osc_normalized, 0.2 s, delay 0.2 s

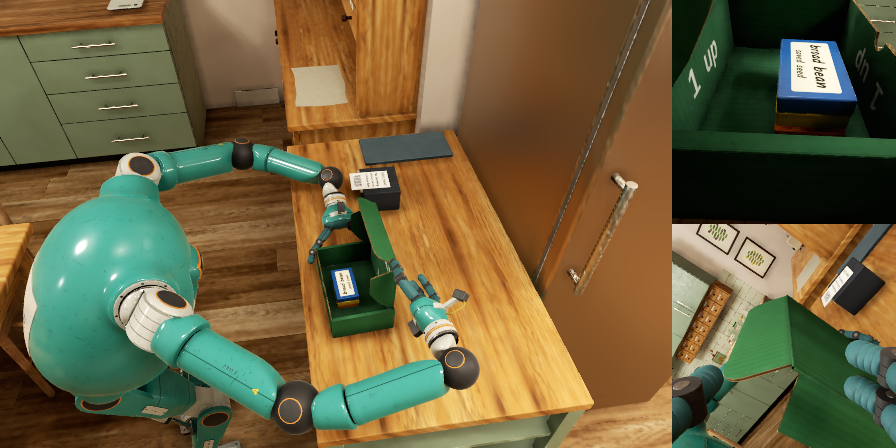R 584 -332 1080, 9 99 -8, 59 -12 -80, 71, tips 0 -45 145, 12 44 147, -12 44 147. L 543 -83 890, -17 -90 -41, -98 19 0, 126, tips 0 94 133, 12 -94 135, -12 -92 135. Base. Camera 227 -905 1898, 24 67 -71, 93 -36 -3

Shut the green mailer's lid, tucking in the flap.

[0.025, 0.123, 0.001, 0.000, 0.000, 0.000, -0.14, 0.000, 0.000, 0.000, 0.000, 0.000, 0.000, 0.000, 0.000, 0.000, 0.000, 0.000, 0.000, 0.000, 0.000, 0.000, -1.00, 0.000, 0.004, -0.002, 0.000, -0.002, -0.001, 0.000, 0.016, 0.011, 0.000, 0.000, 0.000]
